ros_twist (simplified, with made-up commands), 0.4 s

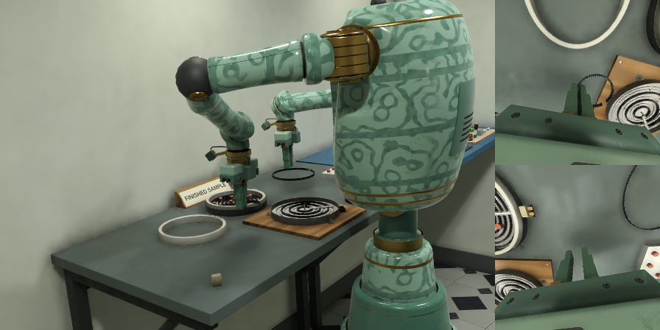R 462 -298 96, -2 0 -100, 10 -100 -1, 17. L 386 145 96, 1 2 -100, -14 -99 -2, 4. Base. Camera -381 1354 551, 51 -83 -23, -86 -51 -7

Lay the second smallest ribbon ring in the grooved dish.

right_twist: {linear: {x: 0.090, y: -0.212, z: -0.034}, angular: {x: 0.02, y: -0.01, z: 0.53}}
right_gripper: {position: 0.017}
left_twist: {linear: {x: -0.104, y: -0.212, z: -0.002}, angular: {x: 0.01, y: 0.00, z: -0.22}}
left_gripper: {position: 0.004}
cmd_vel: {linear: {x: 0.000, y: 0.000}, angular: {z: 0.000}}
